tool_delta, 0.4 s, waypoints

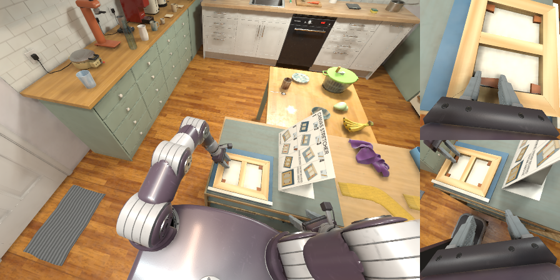R 361 720 144, -15 82 55, 96 -1 28, 66. L 104 889 476, 55 82 -15, -25 -1 -97, 39. Base. Camera 934, 0 81 59, 100 0 0

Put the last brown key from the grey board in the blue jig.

R500500500501500499500 L500500500501500499515 B500501500
